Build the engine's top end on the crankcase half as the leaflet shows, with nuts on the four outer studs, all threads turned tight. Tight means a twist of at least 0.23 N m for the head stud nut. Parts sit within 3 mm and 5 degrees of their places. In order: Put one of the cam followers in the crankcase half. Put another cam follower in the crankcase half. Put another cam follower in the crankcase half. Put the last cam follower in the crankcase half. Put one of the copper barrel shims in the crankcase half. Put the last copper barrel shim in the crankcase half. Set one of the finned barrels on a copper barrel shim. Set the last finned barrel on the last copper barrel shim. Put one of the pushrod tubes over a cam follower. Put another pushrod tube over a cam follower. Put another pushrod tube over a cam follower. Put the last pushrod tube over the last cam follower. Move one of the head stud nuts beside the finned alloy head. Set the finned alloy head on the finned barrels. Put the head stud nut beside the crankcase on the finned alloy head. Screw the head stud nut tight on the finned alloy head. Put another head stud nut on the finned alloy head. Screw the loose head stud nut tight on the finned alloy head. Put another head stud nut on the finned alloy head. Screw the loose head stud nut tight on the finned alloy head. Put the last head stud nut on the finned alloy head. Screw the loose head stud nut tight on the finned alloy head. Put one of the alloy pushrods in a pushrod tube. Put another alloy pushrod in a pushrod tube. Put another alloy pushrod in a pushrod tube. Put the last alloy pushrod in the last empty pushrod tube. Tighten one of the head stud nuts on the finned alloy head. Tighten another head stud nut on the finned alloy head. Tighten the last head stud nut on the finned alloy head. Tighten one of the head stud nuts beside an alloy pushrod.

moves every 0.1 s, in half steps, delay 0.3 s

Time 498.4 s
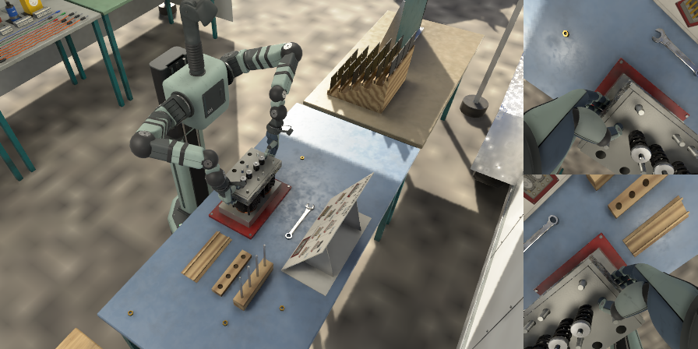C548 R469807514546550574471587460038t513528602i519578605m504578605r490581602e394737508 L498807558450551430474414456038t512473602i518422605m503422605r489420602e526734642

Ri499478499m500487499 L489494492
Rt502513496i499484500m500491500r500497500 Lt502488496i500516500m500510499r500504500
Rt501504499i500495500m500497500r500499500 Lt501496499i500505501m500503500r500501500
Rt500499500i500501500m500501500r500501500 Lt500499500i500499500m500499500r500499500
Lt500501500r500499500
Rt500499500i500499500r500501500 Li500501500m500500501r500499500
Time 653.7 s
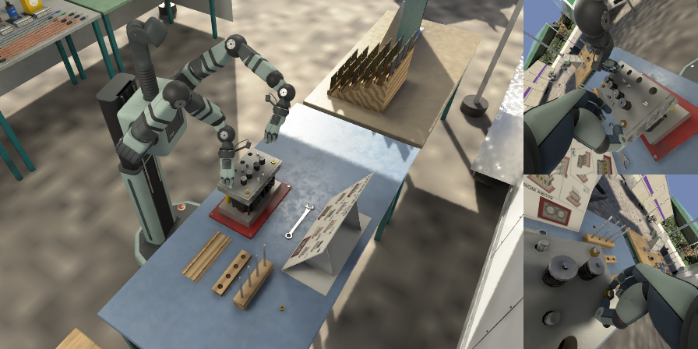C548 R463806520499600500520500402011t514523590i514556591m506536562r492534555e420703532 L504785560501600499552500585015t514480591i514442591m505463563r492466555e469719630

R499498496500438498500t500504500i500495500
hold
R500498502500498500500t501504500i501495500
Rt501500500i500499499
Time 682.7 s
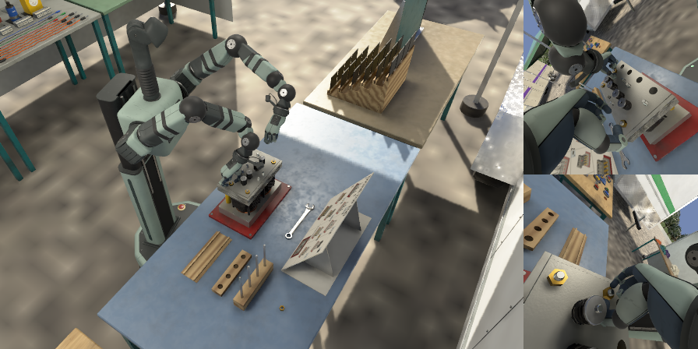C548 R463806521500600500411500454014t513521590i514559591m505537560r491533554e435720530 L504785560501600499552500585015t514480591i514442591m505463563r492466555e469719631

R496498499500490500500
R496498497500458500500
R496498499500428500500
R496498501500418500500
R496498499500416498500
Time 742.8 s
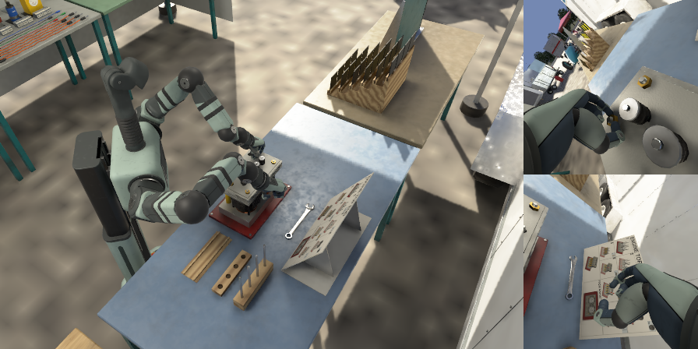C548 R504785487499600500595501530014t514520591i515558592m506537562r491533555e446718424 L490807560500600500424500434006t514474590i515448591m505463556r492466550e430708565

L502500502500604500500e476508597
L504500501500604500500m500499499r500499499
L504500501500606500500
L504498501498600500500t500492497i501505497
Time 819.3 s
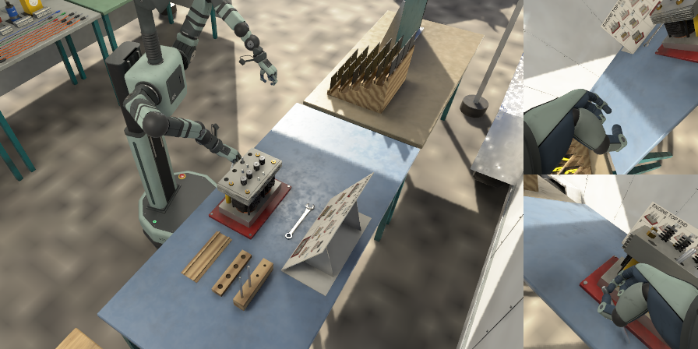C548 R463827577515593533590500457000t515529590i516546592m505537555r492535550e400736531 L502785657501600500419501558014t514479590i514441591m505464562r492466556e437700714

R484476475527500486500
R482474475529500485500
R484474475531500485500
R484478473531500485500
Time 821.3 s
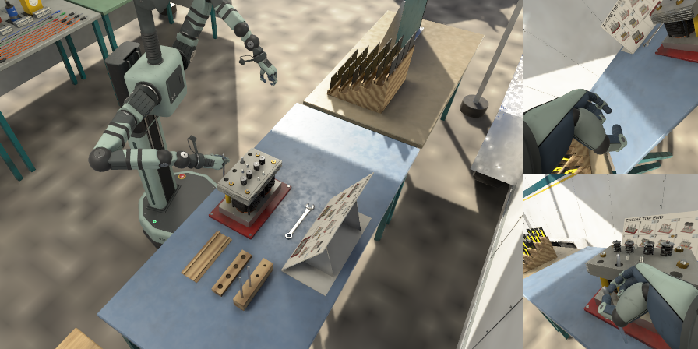C548 R454807560537555575590499457000t514529591i516546592m505537556r492535550e345770522 L502785657501600500419501558014t514479590i514441591m505464562r492466556e438700714

R498474502502500498500
R498448502504500499500
R498428500506498499500
R500416500506498499500
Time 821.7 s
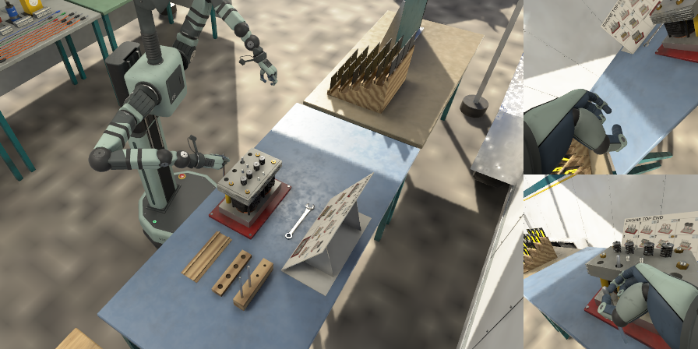C548 R454804560537554575590498457000t514529591i516546592m505537556r492535550e345771523 L502785657501600500419501558014t514479590i514441591m505464562r492466556e438700714

R500412500507498497500
R500412502507498497500
R498414500508498499500
R500414498508498499500
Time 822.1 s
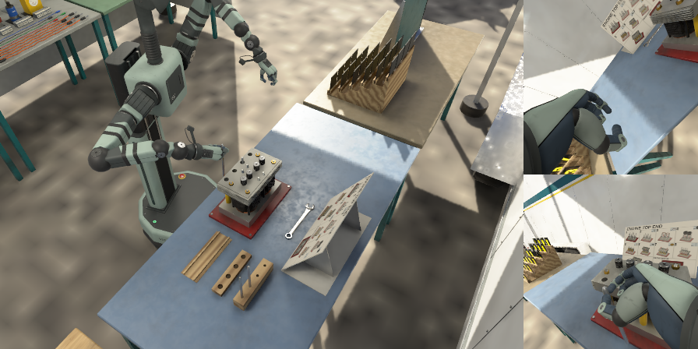C548 R454787560537550578591499458000t514529591i516546592m505537556r492535550e345770522 L502785657501600500419501558014t514479590i514441591m505464562r492466556e438700714

R508416489507500497500
R514424476507502497500
R523444459504512499500
R531466446500520500500
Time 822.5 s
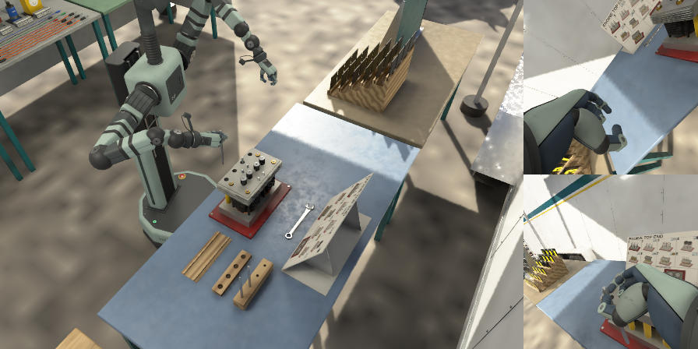C548 R455769558537546581591501458000t514529591i516546592m505537556r492535550e348765521 L502785657501600500419501558014t514479590i514441591m505464562r492466556e438700714

R534480441498524500500
R532490440500524500500
R521498457500526500500
R510502475500530500500
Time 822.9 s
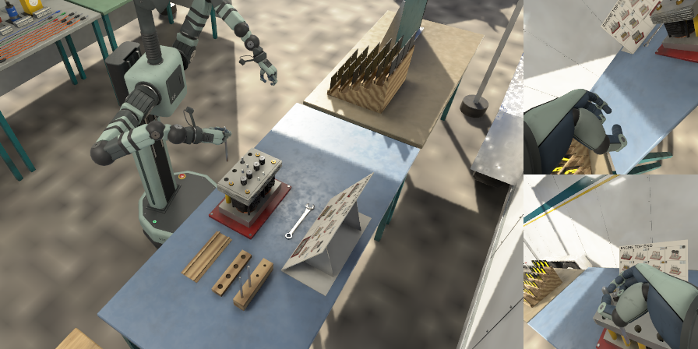C548 R462760547547544576585501447000t514529591i516546592m505537556r492535550e351759520 L502785657501600500419501558014t514479590i514441591m505464562r492466556e438700714

R501502492500534500500
R498500502498536500500
R497500506498536500500
R497500506500536500500
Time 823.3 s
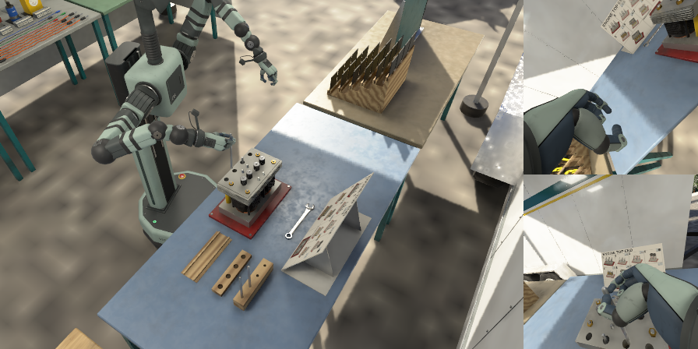C548 R466760539562544564571502430000t514529591i516546592m505537556r492535550e352758520 L502785657501600500419501558014t514479590i514441591m505464562r492466556e437700714

R497500506500536500500
R497500506498536500500
R497500508498536500500
R497500508500536502500
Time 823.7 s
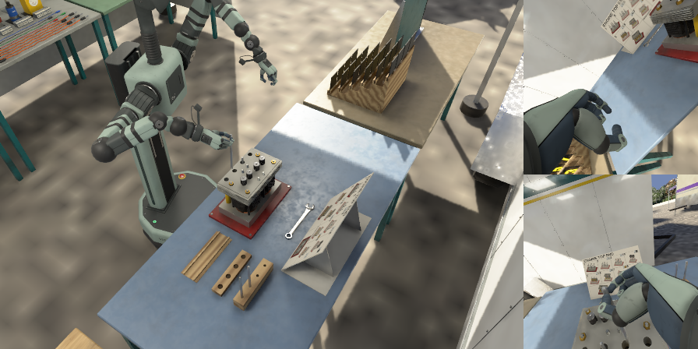C548 R466761539578544545549502413000t514529591i516546592m505537556r492535550e354754520 L502785657501600500419501558014t514479590i514441591m505464562r492466556e438700714

R499498508500536500500
R499498508500536500500t501504498i501496497
R499502508500534500500i501495497m500501499r500500499
R501500508500534500500t501505498m500501498r500501498e586396567
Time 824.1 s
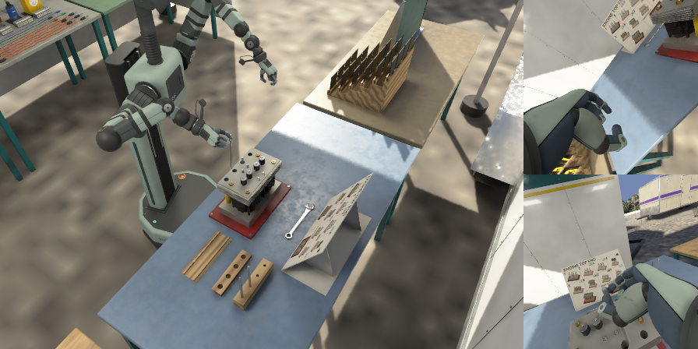C548 R466761539587545521523501403000t514529591i516546592m505537556r492535550e364738522 L502785657501600500419501558014t514479590i514441591m505464562r492466556e437700714

R501500506500536500500t500506497i501494496e585382597
R499498504500538498500t500507497m500500498r500501498e578390618
R497498506500538498500e573416622
R499500506500536500500e570444615
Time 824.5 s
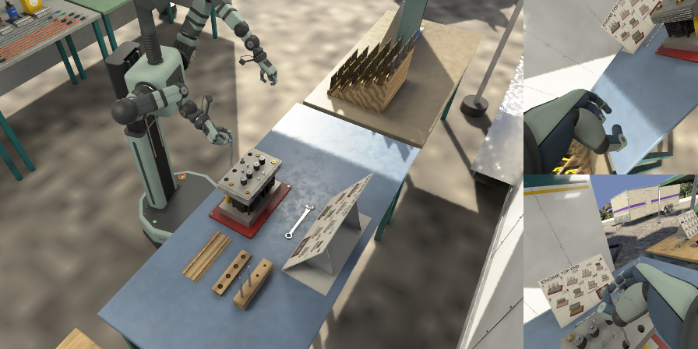C548 R466762539589545498497501400000t515529591i516546591m505538554r492536548e382714537 L502785657501600500419501558014t514479590i514441591m505464562r492466556e437700714

R499502504500536500500t501507497e566464604
R499504504500536500500t501506498i501494497e560482593
R501502504500534500500t501504499i501496498e551494584
R499502504500532500500t501503499i501497498m500500501r500499501e544500574
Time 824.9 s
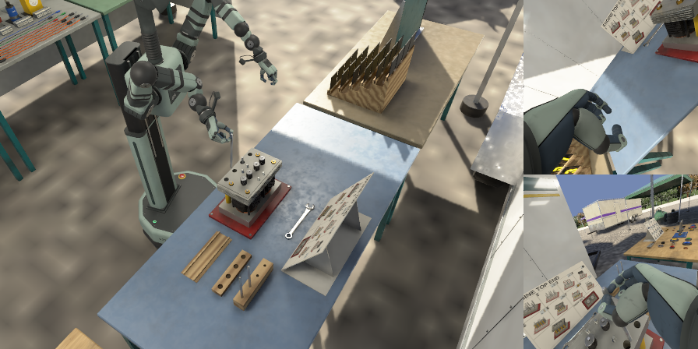C548 R466762539585545472469501405000t514529591i516546591m505537553r492536547e396700562 L502785657501600500419501558014t514479590i514441591m505464562r492466556e437700714

R497502504500526500500m500500502r500499502e535504557
R498500502500518500500t500503498
Rm500500502e513504518
R498500498500502500500
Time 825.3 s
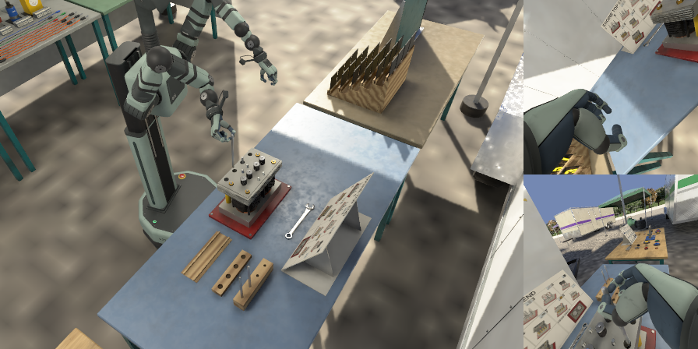C548 R466763539576544453447501415000t515529591i516546591m505537554r492536548e405699578 L502785657501600500419501558014t514479590i514441591m505464562r492466556e437700714

hold
hold
R496502499
R496504499498500498500e504500513
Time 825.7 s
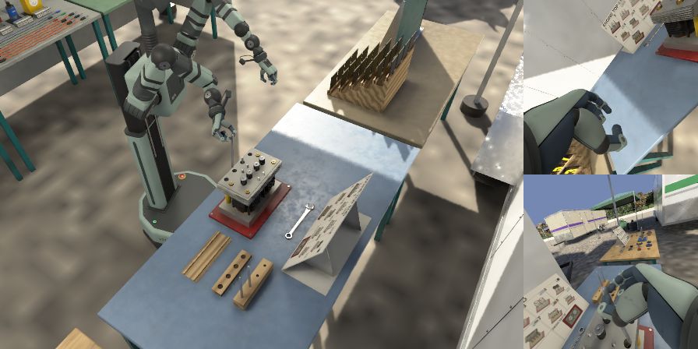C548 R466763539574544450444501417000t514529591i516546591m505537556r492535549e407700581 L502785657501600500419501558014t514479590i514441591m505464562r492466556e437700714

R494504499499500496500e505500521
R496504499499500496500e503500519
R496504499499500496500e506502515
R494504499499500496500e506502515
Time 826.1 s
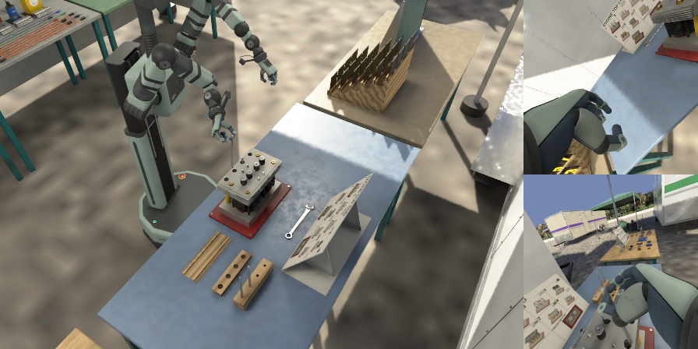C548 R466764538575543449444501417000t514529591i516546591m505537556r492535549e407699583 L502785657500600500419501558014t514479590i514441591m505464562r492466556e437700714

R494504497499500496500e505502517
R496504499499500496500e508502515
R496502499e505502509
hold
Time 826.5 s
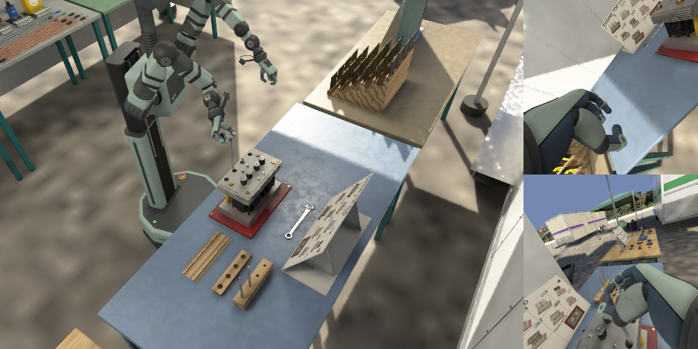C548 R466765538576540449444502417000t514529591i516546591m505537556r492535549e408700587 L502785657501600499419501558014t514479590i514441591m505464562r492466556e437701714

hold
hold
hold
R498500500
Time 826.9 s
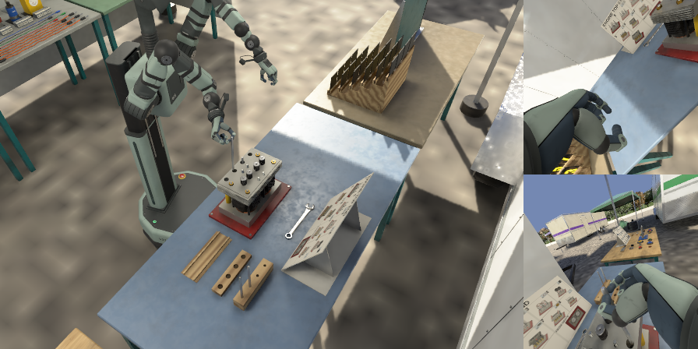C548 R466765538576539449444502418000t514529591i516546591m505537556r492535549e408700588 L502785657500600499419501558014t514479590i514441591m505464562r492466556e437701714

R500500498e504500513
Re503500521
R500498500
R500498500
R500500498
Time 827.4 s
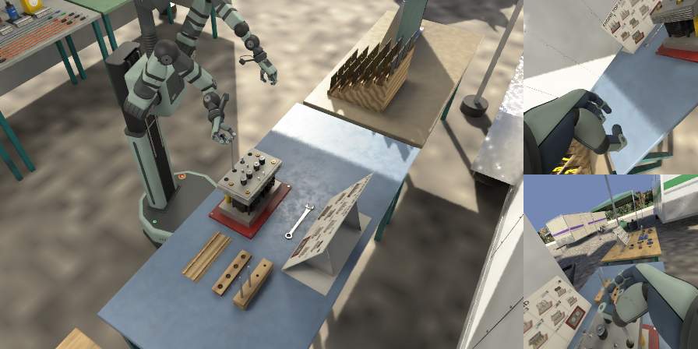C548 R466765538576539449443502418000t514529591i516546591m505537556r492535549e408700590 L502785657501600500419501558014t514479590i514441591m505464562r492466556e437700714

R498502498
R498504500
R498508500
R496510499
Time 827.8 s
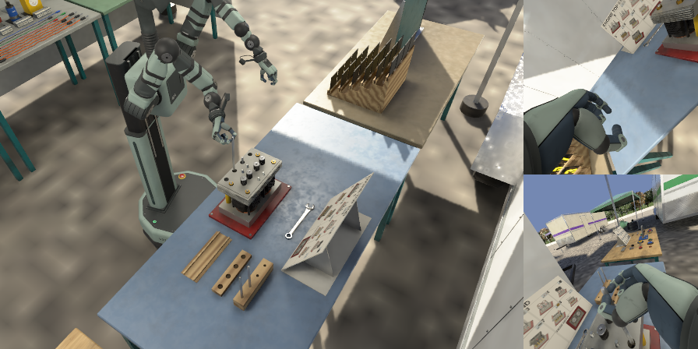C548 R466765538576539449443502418000t514529591i516546591m505537556r492535549e409700591 L502785657501600499419501558014t514479590i514441591m505464562r492466556e437701714

R496510499t501504498i500498499r500500501
R496510499
R498510500
R498508500
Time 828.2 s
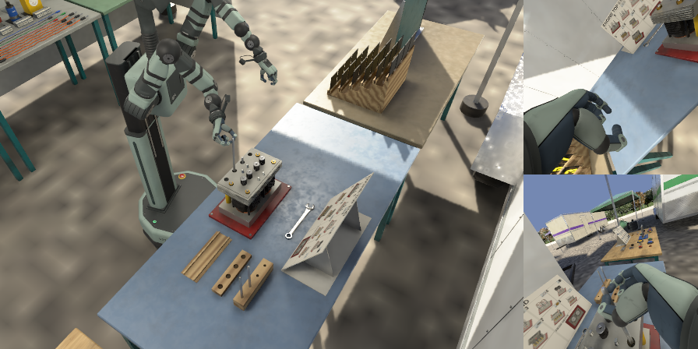C548 R466767538576539449443502418000t514529591i516546591m505537556r492535549e410701591 L502785657501600499419501558014t514479590i514441591m505464562r492466556e437701714

hold
R496500499
hold
hold
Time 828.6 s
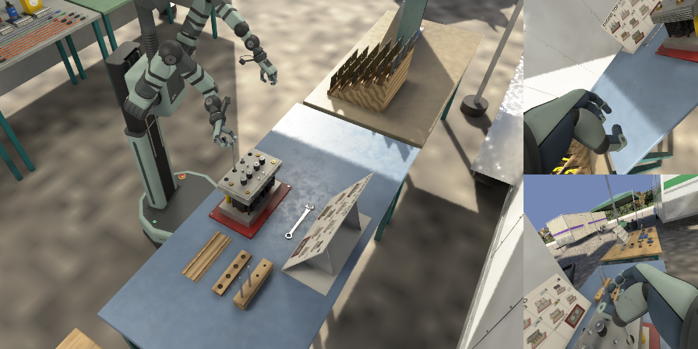C548 R467769538576539449443502418000t515529591i516547591m505537556r492535550e412702591 L502785657501600499419501558014t514479590i514441591m505464562r492466556e437701714

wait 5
R494502509494500497500
R490506521487498496500
R489506527485500495500
R490506525487500496500
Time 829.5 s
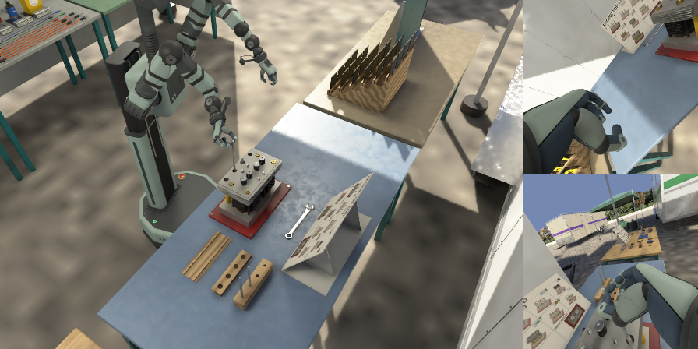C548 R466769538576538448443502418000t515529591i516547591m505537556r492535550e412702592 L502785657501600500419501558014t514479590i514441591m505464562r492466556e437700714

R491504517490500498500e521520518
R495502507494500499500
R496502501
hold
